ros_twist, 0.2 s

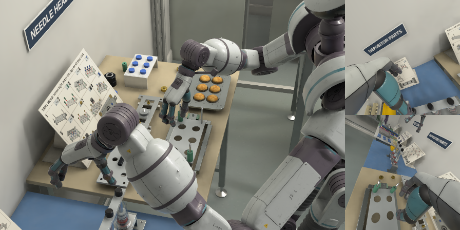R 511 -144 161, 1 0 -100, 66 75 1, 42, tips 21 27 153, 33 89 155, 9 89 154. L 728 367 362, 0 0 -100, -100 0 0, 119, tips 21 14 152, 30 -130 154, 6 -130 154. Base. Camera 404 1269 1349, 7 -77 -64, -100 -7 -3

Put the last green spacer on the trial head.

right_twist: {linear: {x: 0.107, y: -0.202, z: -0.016}, angular: {x: -0.01, y: -0.01, z: -0.72}}
right_gripper: {position: 0.042}
right_thumb: {thumb_x: 0.000, thumb_y: 0.000, thumb_z: 0.000}
right_index: {index_x: 0.000, index_y: 0.000, index_z: 0.000}
right_middle: {middle_x: 0.000, middle_y: 0.000, middle_z: 0.000}
left_twist: {linear: {x: 0.000, y: 0.000, z: 0.000}, angular: {x: 0.00, y: 0.00, z: 0.00}}
left_gripper: {position: 0.119}
left_thumb: {thumb_x: 0.000, thumb_y: 0.000, thumb_z: 0.000}
left_index: {index_x: 0.000, index_y: 0.000, index_z: 0.000}
left_middle: {middle_x: 0.000, middle_y: 0.000, middle_z: 0.000}
cmd_vel: {linear: {x: 0.000, y: 0.000}, angular: {z: 0.00}}
